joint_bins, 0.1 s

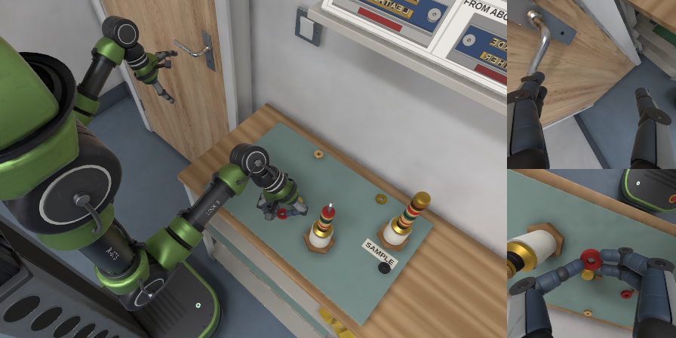R joints -1 -8 113 -41 -84 -118, 441 -300 899, 3 -9 -100, -42 90 -9, 20, tips 0 -18 128, 12 19 131, -12 19 131. L joints 9 0 120 18 -116 28, 530 258 997, 64 10 -76, -61 -53 -59, 126, tips 0 75 145, 12 -74 147, -12 -74 147. Torso joints 702. Base. Camera 80 -552 1775, 39 39 -83, 68 -73 -2

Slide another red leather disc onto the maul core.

129 134 132 124 123 119 10 128 128 128 128 128 128 128 128 128 128 128 128 128 128 128 255 128 128 128 128 128 128 128 128 128 128 128 128 128
